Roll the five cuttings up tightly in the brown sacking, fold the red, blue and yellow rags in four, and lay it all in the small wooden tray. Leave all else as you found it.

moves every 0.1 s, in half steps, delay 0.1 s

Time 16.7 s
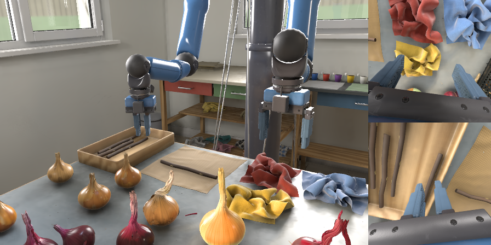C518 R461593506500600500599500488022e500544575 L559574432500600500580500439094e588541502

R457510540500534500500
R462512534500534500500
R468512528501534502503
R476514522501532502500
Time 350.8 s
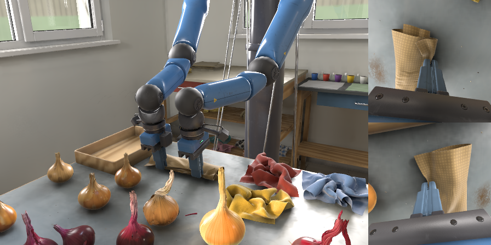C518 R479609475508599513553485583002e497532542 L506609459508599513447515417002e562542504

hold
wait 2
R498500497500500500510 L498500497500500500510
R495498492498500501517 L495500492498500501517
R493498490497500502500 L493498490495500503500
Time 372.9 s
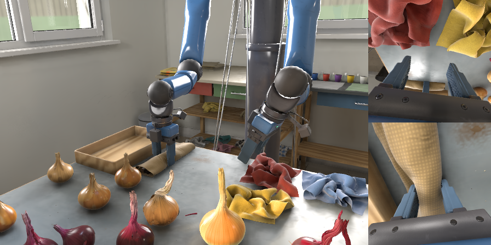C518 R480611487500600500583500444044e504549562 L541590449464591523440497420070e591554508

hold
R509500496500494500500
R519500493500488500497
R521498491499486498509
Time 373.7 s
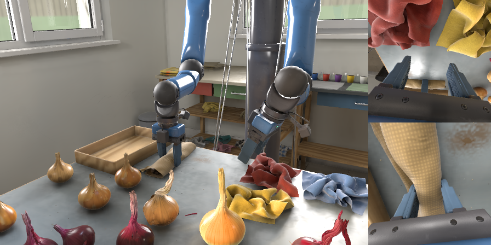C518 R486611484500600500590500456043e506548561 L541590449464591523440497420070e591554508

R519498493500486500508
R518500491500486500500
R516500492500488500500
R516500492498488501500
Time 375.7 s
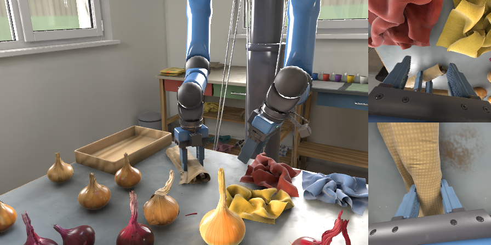C518 R503611475500600500594500535042e512545554 L541590449464591523440497420070e591554508

R508500497500476500500
R507500496499476498500
R505500497499476498500
R505500497500476500500
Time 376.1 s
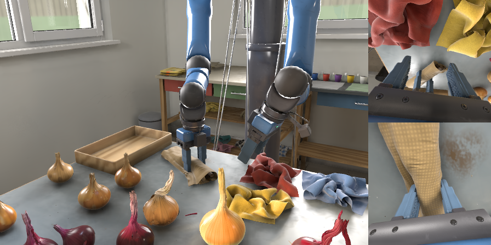C518 R505611474500600500585500552042e512544553 L541590449464591523440497420070e591554508

R505500497498476501500
R506500498498476501500
R504500500500476500500
R503500498500474500500
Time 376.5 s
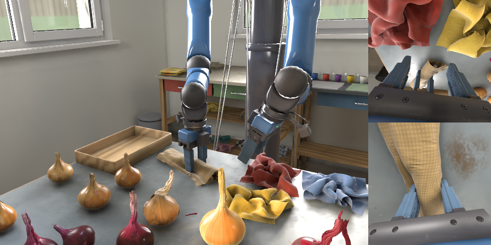C518 R506611474500600500574500567042e513544553 L541590449464591523440497420070e591554508

R503500498500476500500
R502500499500476500500
R500498500500478500500
R500498500500486500500
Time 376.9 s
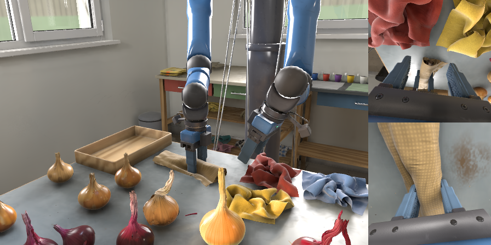C518 R506611473500600500560500580042e513544553 L541590449464591523440497420070e591554508

hold
hold
hold
R500498500503500498510
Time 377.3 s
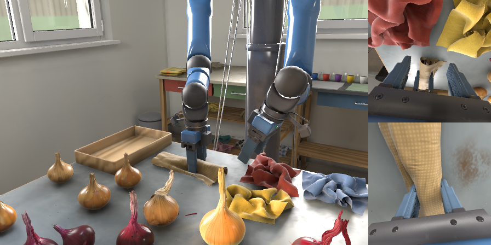C518 R506611473500600500555500584042e513544553 L541590449464591523440497420070e591554508

R500496500507502496500
R500496500508502495503
R500498500508502495500
R500498500508502495500
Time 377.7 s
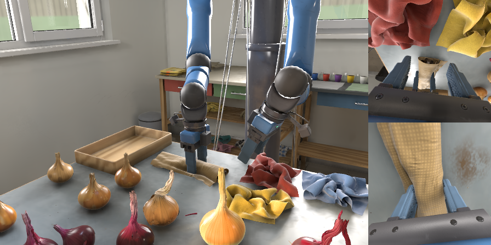C518 R506610473503600504555495583052e512542550 L541590449464591523440497420070e591554508

R500500500508502495495
R499502498
R499504498500500500503
R500506500
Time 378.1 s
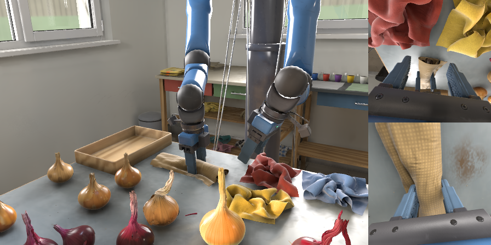C518 R506610473506599510556488582045e511538546 L541590449464591523440497420070e591554508

R498508501500500500504
hold
R497508499500500500504
hold
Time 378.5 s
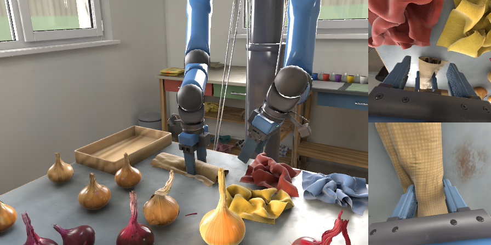C518 R506610473506599509556489582051e511538546 L541590449464591523440496420070e591554508

R498508501500500500504
R497508499
R497508499500500500504
R497508499
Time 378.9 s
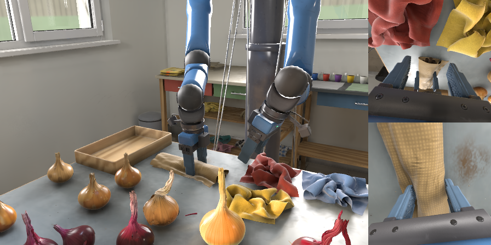C518 R506610472505600508556491582059e511538546 L541590449464591523440497420070e591554508

R497508499500500500504
R497508499
R497508499502500499504
R496508498
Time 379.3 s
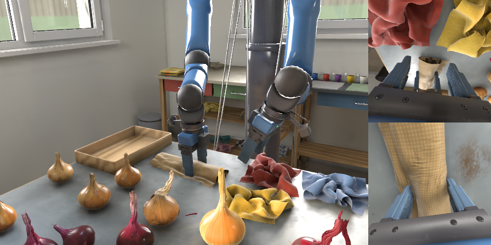C518 R505610472505600506556492582066e511539546 L541590449464591523440497420070e591554508

R496508498502500499504
R496508498500500500500
R496508498500500500504
R496506498
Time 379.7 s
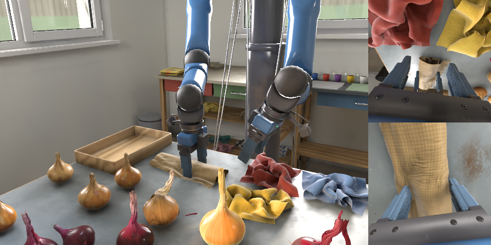C518 R505610471504600506556493582073e511538545 L541590449464591523440497420070e591554508

R496506498
hold
hold
hold
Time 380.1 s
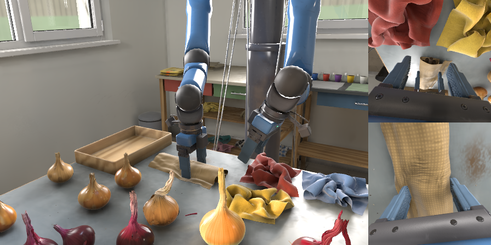C518 R504610470504600505556493582077e510537545 L541590449464591523440497420070e591554508

R498506501502500499504
R497506499500500500507
R497506499
R497506499502500499511
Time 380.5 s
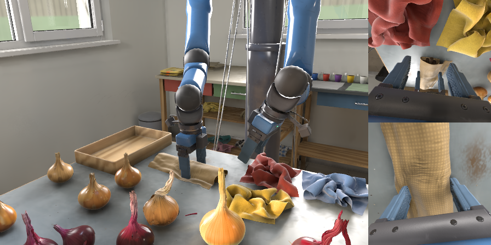C518 R504610470504600505556494582077e510537545 L541590449464591523440497420070e591554508

R497506499
R499506498502500499504
R499506498
R497508499
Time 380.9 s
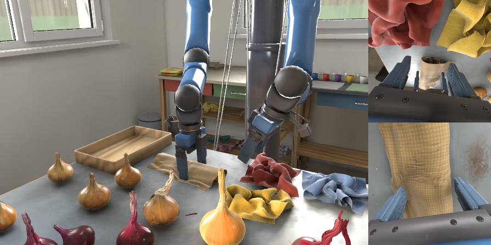C518 R503610469503600505556494582092e510537544 L541590449464591523440497420070e591554508

R497506499
hold
hold
hold
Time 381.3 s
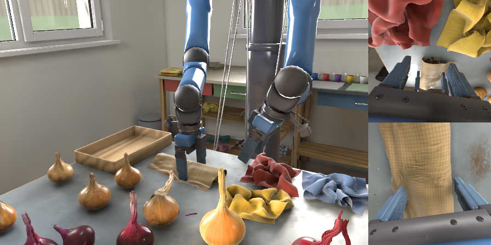C518 R503610468503600504556494582092e510536543 L541590449464591523440497420070e591554508

R501504502 L499500498500500500496
R501486502500500500500 L497500499498500497500
R501464502497500502496 L493500500497500495494
R501456502497500502500 L489500502497500495497
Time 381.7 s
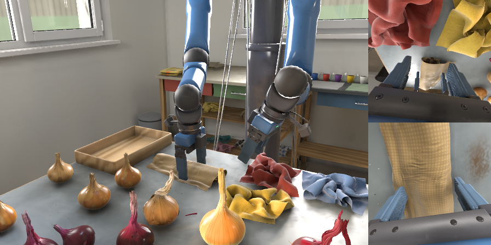C518 R503609469503600504556495582092e510537544 L541590449465591522440497420066e591554508

R501460502497500502493 L488498503494500494496
R501468502495500503500 L485500503494498494500
R499480503 L481502503496498493493
R496492500499500503489 L475502502493500490500
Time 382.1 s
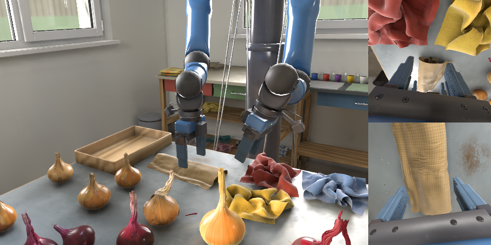C518 R503600469501600500556499583085e511540548 L537590449470593518440496420054e588553508

R488498500499500503477 L469504503491500487494
R482500505500500500500 L463508505490498485500
R472500508499500498489 L455510508490498485493
R466500510 L447514510490498485500
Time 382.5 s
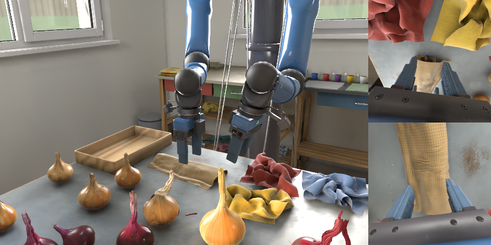C518 R500600469500600500557500582062e510540548 L531591450478597513440497420047e584553509

R458500513500502500489 L441518512492498484494
R451502513 L432520513490498485500
R447502513500500500489 L427522512490498485494
R443502515500500500500 L420524513490498485500
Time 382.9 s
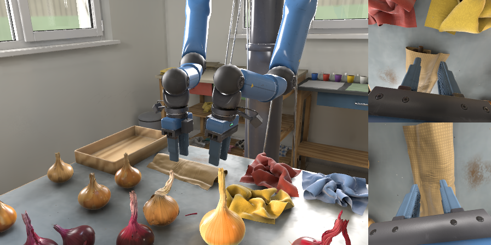C518 R491600472500600500557500582040e507541550 L518595452490599506441499419034e576550508

R443502515 L423524514491498487500
R463502509 L453514511
L486504504499500498500
hold
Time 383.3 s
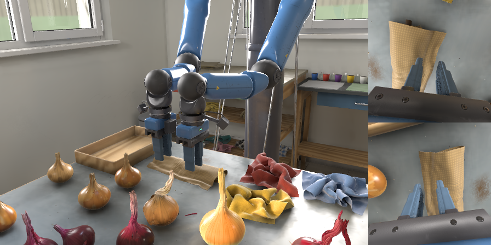C518 R480600474501600500557500582028e502541551 L503600455500600500442500418028e564544506

R504498500501502502500
hold
R500500500500500500500
R498502501500500500497 L498502501500500500497
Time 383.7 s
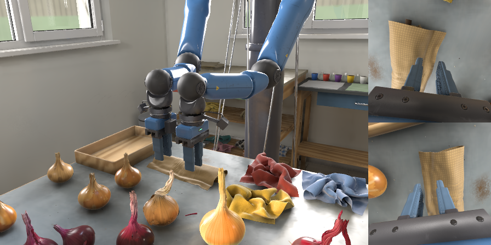C518 R481600474500600500558500582028e502541551 L503600455500600500442500418028e564544506

R501514502500504500500 L500512500500504500500
R501524502500510500500 L501524502500510500500
R501526502500512500500 L503528501500512500500
R501524502500510500500 L501524502498510501500
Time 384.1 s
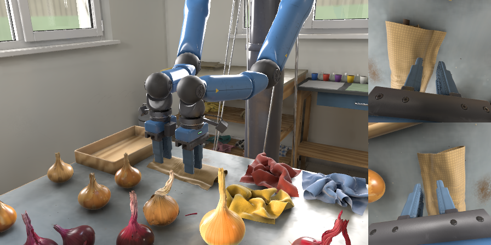C518 R480603474500600500561500579028e502541551 L503603455500600501439501421025e564544506

R500520500 L500520500
R500518500 L500518500500502500500
R500514500 L500514500
R500512500 L500512500
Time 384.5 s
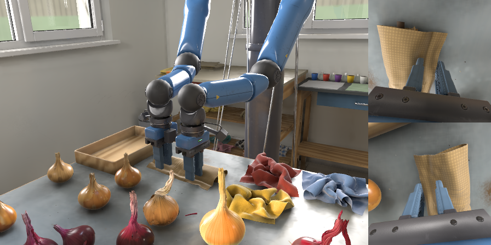C518 R480608474500600500564500577025e502541551 L503608455500600500436500424025e564544506

R499510498 L500510500
R499508498 L499506498
R500506500
hold
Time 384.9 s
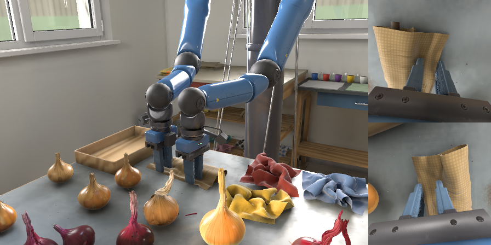C518 R480610474500600500564500577025e502540550 L503611455500600500435500424025e564544506

L500500500
hold
R500502500500502500497 L500500500500500500497
R501502502500502500497
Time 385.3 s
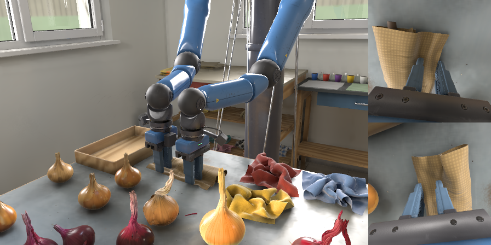C518 R480610474500600500564500577025e502540550 L503611455500600500435500424025e564544506

R501502502500500500497 L501500502
L501500502500500500496
hold
hold
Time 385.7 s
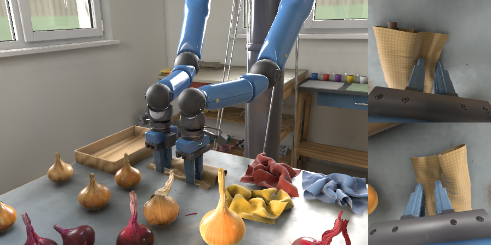C518 R480611474500600500565500576022e502540550 L503611455500600500435500424021e564544506

hold
R501500502 L501500502
hold
hold
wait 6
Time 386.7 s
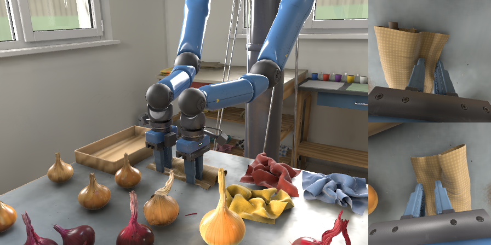C518 R481611474500600500565500576022e502541550 L503611455500600500435500424021e564544506

hold
hold
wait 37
R500502500
R500504500 L500502500
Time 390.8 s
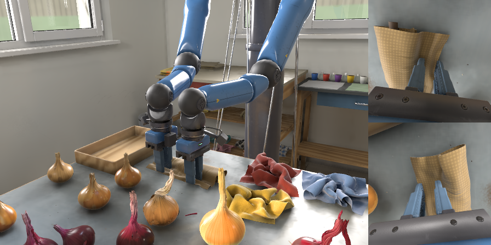C518 R481611474500600500565500576022e502541550 L503611455500600500435500424021e564544506

R500506500 L500504500
R500508500 L500506500
R501510502 L500506500
hold
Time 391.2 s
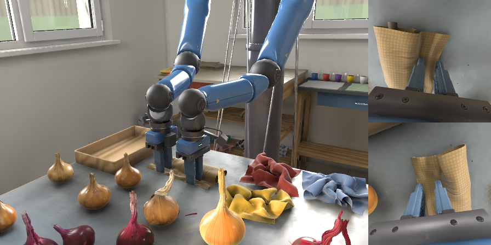C518 R480611474500600500565500576022e502540550 L503611455500600500435500424021e564544506

hold
R500510500500500500494 L500506500500500500494
hold
hold
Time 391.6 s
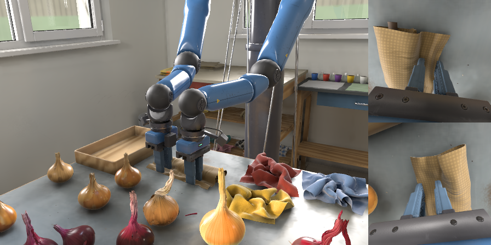C518 R480611474500600500564500576022e502540550 L503611455500600500436499424021e564544506

hold
hold
L500506500502500499497
hold
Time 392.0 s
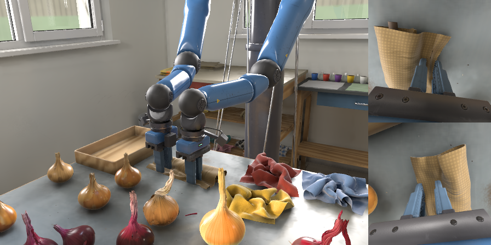C518 R481611474500600501564499576019e502540550 L503611455500600500436499424013e564544506

R498510501498500501497
hold
hold
R498510501500500500495 L500506500500500500496
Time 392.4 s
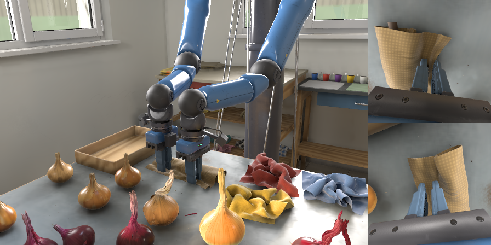C518 R481611475500600500564500576014e502540550 L503611455500600500436500424013e564544506

hold
L501504502
hold
R500508500500500500497 L500504500502500499497
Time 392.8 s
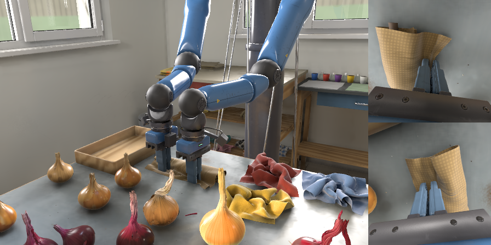C518 R481611475500600500564500576008e502540550 L503611455500600500436499424007e564544506

hold
L500502500500500500497
hold
hold
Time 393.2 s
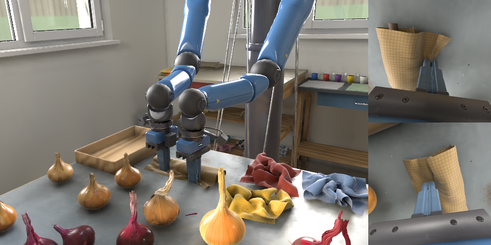C518 R481611475501600500564499576000e502540550 L503611455500600500436500424002e564544506

L500502500500500500504
hold
hold
hold
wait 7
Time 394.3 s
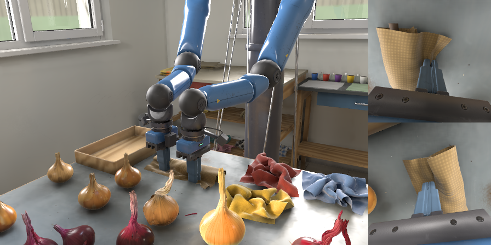C518 R481611475500600500564499576000e502540550 L503611455500600500436499424002e564545507

R497498499498500501507
R497488499498500501509
R499484498
R499484498500500500514
R497486495
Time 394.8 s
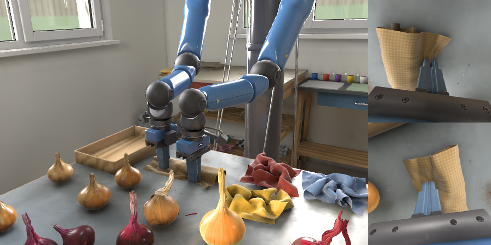C518 R480609475500600500564500576000e502541551 L503611455500600500436500424002e564545507

R495488489500500500509
R494492487
R493496485
R495496489
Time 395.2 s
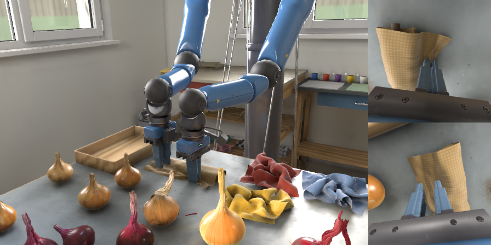C518 R480606473500600500564500576021e501540549 L503611455500600500436500424002e564545507

hold
hold
hold
R496502500500516500500
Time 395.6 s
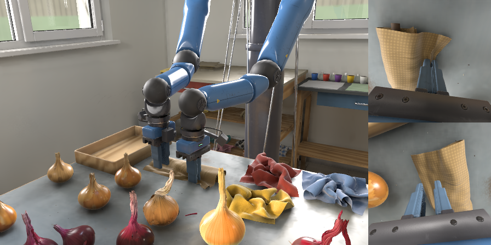C518 R479606471500600500564500576021e501538548 L503611455500600500436500424002e564545507

R493502500500532500503
R493500500500538500500
R494498502500538500500
R492500503500538500500
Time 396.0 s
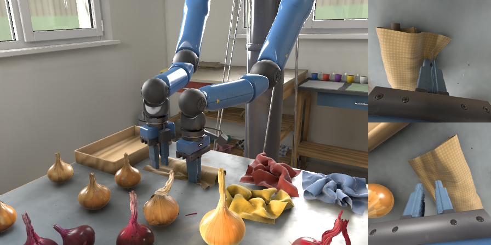C518 R478606471500600500580500559024e500538548 L503611455500600500436500424002e564545507

R492500503500538500500
R494500502502538499500
R496500500502538499500
R496500500500538500500
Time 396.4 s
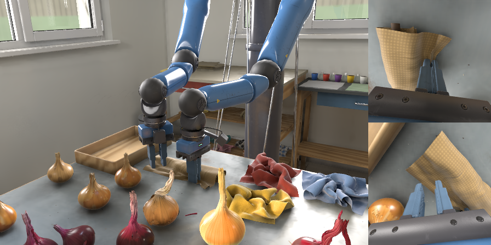C518 R476606472500600500594500533024e500538548 L503611455500600500436500424002e564545507

R496500500500536500503
R496500500500536500500
R496500500500538500500
R496502500500538500500
